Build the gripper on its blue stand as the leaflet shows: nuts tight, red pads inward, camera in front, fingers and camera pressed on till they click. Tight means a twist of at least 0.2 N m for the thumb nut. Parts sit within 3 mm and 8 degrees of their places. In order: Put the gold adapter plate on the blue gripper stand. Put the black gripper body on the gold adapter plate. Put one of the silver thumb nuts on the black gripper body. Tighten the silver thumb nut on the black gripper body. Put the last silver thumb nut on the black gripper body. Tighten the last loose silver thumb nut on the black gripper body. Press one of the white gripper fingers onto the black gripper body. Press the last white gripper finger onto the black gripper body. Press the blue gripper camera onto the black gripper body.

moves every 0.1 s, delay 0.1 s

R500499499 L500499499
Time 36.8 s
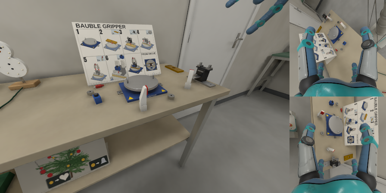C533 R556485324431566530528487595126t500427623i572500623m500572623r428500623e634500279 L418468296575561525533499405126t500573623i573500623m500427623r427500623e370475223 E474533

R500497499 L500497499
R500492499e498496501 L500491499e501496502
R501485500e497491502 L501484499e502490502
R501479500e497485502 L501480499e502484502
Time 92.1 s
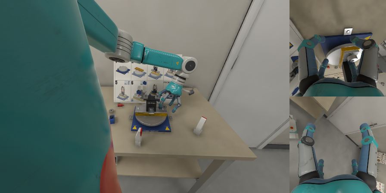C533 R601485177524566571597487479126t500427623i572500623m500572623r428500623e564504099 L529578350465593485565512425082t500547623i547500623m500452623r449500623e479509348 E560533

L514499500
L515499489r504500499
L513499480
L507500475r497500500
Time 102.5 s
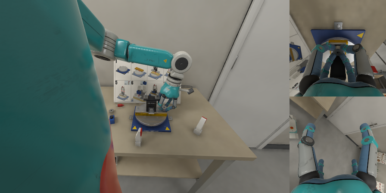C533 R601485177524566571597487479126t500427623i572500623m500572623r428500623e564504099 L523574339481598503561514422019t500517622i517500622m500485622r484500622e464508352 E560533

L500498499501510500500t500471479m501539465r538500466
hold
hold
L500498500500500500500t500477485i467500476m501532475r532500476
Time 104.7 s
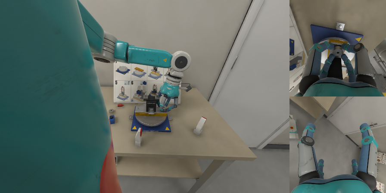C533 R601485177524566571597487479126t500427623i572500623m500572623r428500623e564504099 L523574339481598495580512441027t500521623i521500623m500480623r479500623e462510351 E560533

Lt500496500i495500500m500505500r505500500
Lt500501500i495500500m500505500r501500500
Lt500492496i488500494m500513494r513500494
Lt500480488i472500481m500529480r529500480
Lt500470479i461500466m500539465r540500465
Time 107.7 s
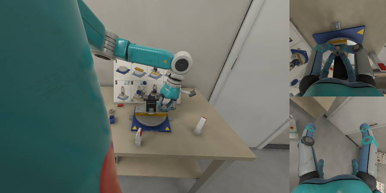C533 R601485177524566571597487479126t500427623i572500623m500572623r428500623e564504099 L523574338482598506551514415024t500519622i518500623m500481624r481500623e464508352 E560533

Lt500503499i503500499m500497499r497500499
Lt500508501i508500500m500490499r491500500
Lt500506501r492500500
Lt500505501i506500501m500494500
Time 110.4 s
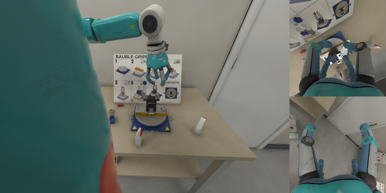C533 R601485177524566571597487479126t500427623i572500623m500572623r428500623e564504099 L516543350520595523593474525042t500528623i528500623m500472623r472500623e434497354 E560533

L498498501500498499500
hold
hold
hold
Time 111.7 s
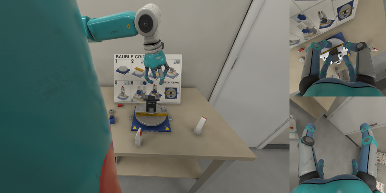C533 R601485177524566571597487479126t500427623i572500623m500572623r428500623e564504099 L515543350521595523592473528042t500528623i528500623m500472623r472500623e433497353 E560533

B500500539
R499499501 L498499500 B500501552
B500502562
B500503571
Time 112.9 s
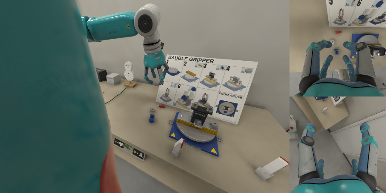C533 R601485178524567571597487479126t500427623i572500623m500572623r428500623e564504099 L515543350521595523592473529042t500528623i528500623m500472623r472500623e432496353 E560533

hold
hold
hold
hold
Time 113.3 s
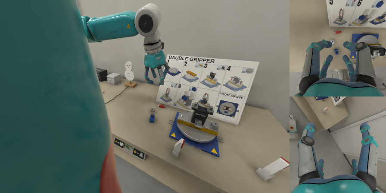C533 R601485177524566571597487479126t500427623i572500623m500572623r428500623e564504099 L515543350521595523592473528042t500528623i528500623m500472623r472500623e433497354 E560533

L499508501498496500500t500508500i508500500m500492500r493500500 B500500500
L497517502495491501500t500512500i512500500m500488500r488500500
L496526504491483502500
L495531504488476502500t500506500
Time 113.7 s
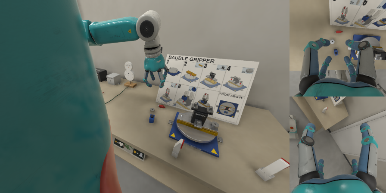C533 R601485178524566571597487479126t500427623i572500623m500572623r428500623e564504099 L514550351517597519587477543062t500538623i538500623m500463623r462500623e433501352 E560533

L494535504487471503500m500497500
L495537505487468505500t500501500
L496537505488469506500
L496534505491474506500
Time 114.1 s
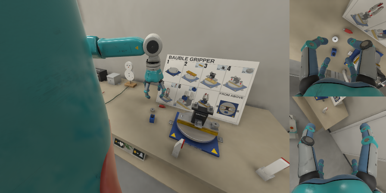C533 R601485177524566571597487479126t500427623i572500623m500572623r428500623e564504099 L512566353504600505560494580067t500540623i540500623m500460623r460500623e437511348 E560533

L496529503494484504500
L498522501498493502500
L499511500500498500500
L500503500
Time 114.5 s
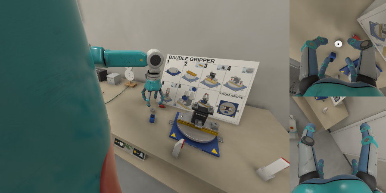C533 R601485177524566571597487479126t500427623i572500623m500572623r428500623e564504099 L511576353500600500547500588067t500540623i540500623m500460623r460500623e439516345 E560533

hold
hold
L500501499t500496500i496500500m500504500r504500500
L501506498t500495500i495500500m500505500r505500500
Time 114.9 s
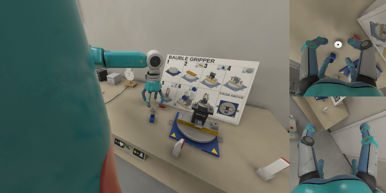C533 R601485178524566571597487479126t500427623i572500623m500572623r428500623e564504099 L511576353500600500547500588065t500539623i539500623m500461623r460500623e439516345 E560533

L501512497t500495500i495500500
L501517498t500495500i495500500m500505500r505500500
L500521499t500495500i495500500m500504500r505500500
L500522500t500495500i495500500m500505500
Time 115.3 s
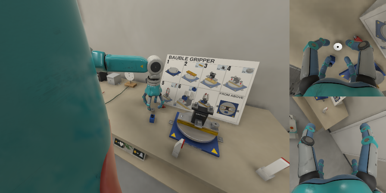C533 R601485177524566571597487479126t500427623i572500623m500572623r428500623e564504099 L511584353500600500547500588053t500533623i533500623m500466623r466500623e440519343 E560533

L500518499t500495500i495500500m500504500r504500500
L500511500t500495500i495500500m500504500r504500500
L499505500t500495500i495500500m500504500r504500500
L499501500t500495500i495500500m500504500r504500500
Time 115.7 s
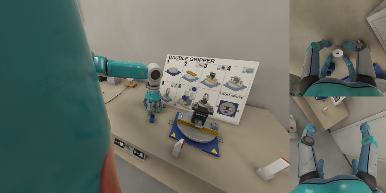C533 R601485177524566571597487479126t500427623i572500623m500572623r428500623e564504099 L511589353500600500547500588040t500526623i527500623m500472623r472500623e441521342 E560533

Lt500495500i495500500m500504500r504500500
Lt500495500i495500500m500504500r504500500
Lt500495500i495500500m500504500r504500500
Lt500495500i495500500m500504500r504500500
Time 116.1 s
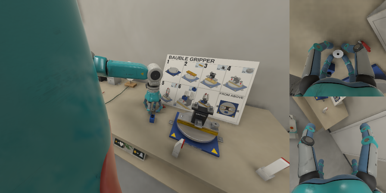C533 R601485178524566571597487479126t500427623i572500623m500572623r428500623e564504099 L511589353500600500547500588031t500520623i522500623m500476623r475500623e441521342 E560533

Lt500495500i495500500m500504500r504500500
Lt500495500i495500500m500504500r504500500
Lt500494500i495500500m500504500r504500500
Lt500499500i495500500m500499500r505500500
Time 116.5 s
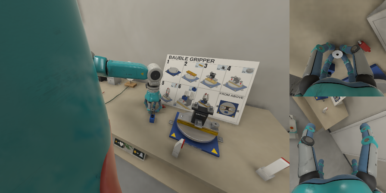C533 R601485177524566571597487479126t500427623i572500623m500572623r428500623e564504099 L511589353500600500547500588023t500515624i517500623m500479623r479500623e441521342 E560533

Li494500500r499500500
Lt500494497i494500497m500507497r505500497
Lt500487494i487500492m500516493r514500493
Lt500484491i481500488m500521490r522500489
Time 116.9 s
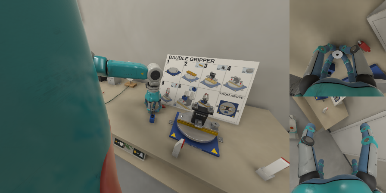C533 R601485177524566571597487479126t500427623i572500623m500572623r428500623e564504099 L511590353500600500547500588021t500514623i514500623m500479623r480500623e441521342 E560533

Lt500488494i485500492m500517493r517500492
hold
Lm500518492
Lt500488494i485500492r517500492
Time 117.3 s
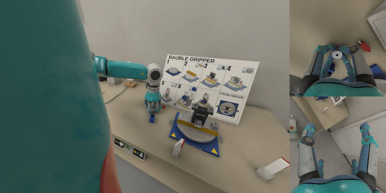C533 R601485178524566571597487479126t500427623i572500623m500572623r428500623e564504099 L511590353500600500547500588020t500513623i514500623m500479623r481500622e441521342 E560533

hold
Li484500491m499519491
Lm499520491r518500492
L500497500t500487493i483500490m499520490r519500491
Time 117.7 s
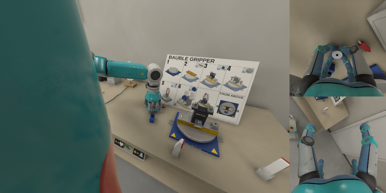C533 R601485178524566571597487479126t500427623i572500623m500572623r428500623e564504099 L511590353500600500547500588020t500513623i514500623m500480623r481500623e441521342 E560533

L500489500m499521490
L501479499500498500500i482500490m499521490r520500490
L507472495501490499500t500486492m499521489
L514467491502481498500i482500489m499522489r520500489e507503499
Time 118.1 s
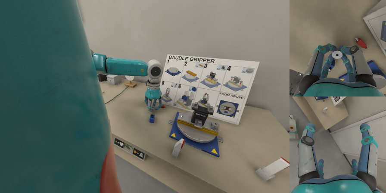C533 R601485178524566571597487479126t500427623i572500623m500572623r428500623e564504099 L512582352501600501542499591020t500513623i514500623m500480623r481500623e441520343 E560533

L521462486504474494500i481500489m499522489r521500489
L525460481505471492500m499523488
L525463477502471495500t500485491i480500488m499524487r522500488
L526468475497474499500m499524487e532501503
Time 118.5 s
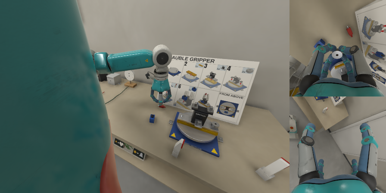C533 R601485178524566571597487479126t500427623i572500623m500572623r428500623e564504099 L522567344507599508502492600019t500513623i514500622m500480623r481500623e447524341 E560533

L527480477495479503500m499524487e537491509
L527493479494483505500e538489509
L527506477495487505500e536490506
L526514475497490503500e533496500
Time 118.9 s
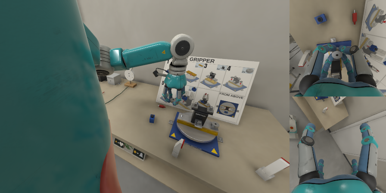C533 R601485178524566571597487479126t500427623i572500623m500572623r428500623e564504099 L534563334500600502476498597019t500512623i514500622m500480623r481500623e463519344 E560533

L520517482498494501500t500485492m499524487e523503494
L513516489i480499488m499524487r522499488
L506509496500500500500i480499488m499524487r522499488
Li480499488m499524487r522499488
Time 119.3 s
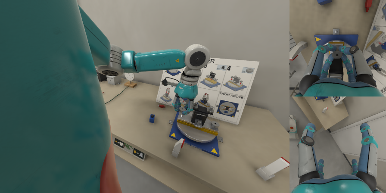C533 R601485177524566571597487479126t500427623i572500623m500572623r428500623e564504099 L540570329499600500471499596019t500512623i514500622m500480623r481500623e470521342 E560533

Li480499488m499524487r522499488
Li480499488m498524487r522499488
Li480499488m498524487r522499488
L500498498499499498500i480499488m498524487r522499488
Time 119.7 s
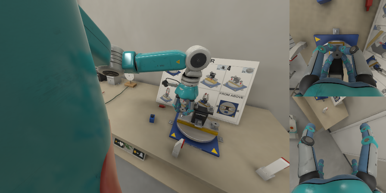C533 R601485178524566571597487479126t500427623i572500623m500572623r428500623e564504099 L540570329499600501471499596019t500512623i514500622m500480623r481500623e470521342 E560533

L501499496498499497500i480499488m498524487r522499488
L501502497i480499488m498524487r522499488
L500504498i480499488m498524487r522499488
Li480499488m498524487r522499488
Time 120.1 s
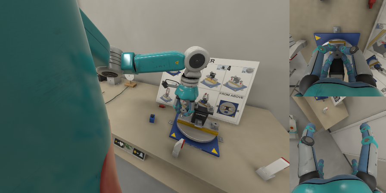C533 R601485177524566571597487479126t500427623i572500623m500572623r428500623e564504099 L541571328501600499470502595019t500512623i514500622m500480623r481500623e469522341 E560533

L500500500i480499488m498524487r522499488
Li480499488m498524487r522499488
Li480499488m498524487r522499488
Li480499488m498524487r522499488
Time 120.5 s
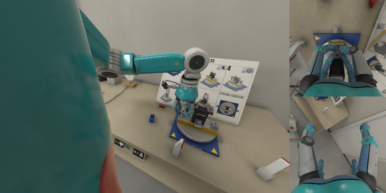C533 R601485178524566571597487479126t500427623i572500623m500572623r428500623e564504099 L541571328501600499470502595019t500512623i514500622m500480623r481500623e469522341 E560533

L499499499i480499488m498524487r522499488
L499500499i480499488m498524487r522499488
L499502499i480499488m498524487r522499488
L499503500i480499488m498524486r522499487
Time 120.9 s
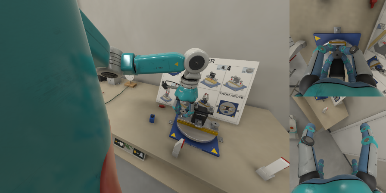C533 R601485177524566571597487479126t500427623i572500623m500572623r428500623e564504099 L541572327501600499470502595019t500512623i514500622m500480623r481500623e469522341 E560533

L500503500t499486492i480499488m498524486r522499487
L500503500t499486492i480499488m498524487r522499488
L500503500i480499488m498524487r522499488
L499503500i480499488m498524487r522499488
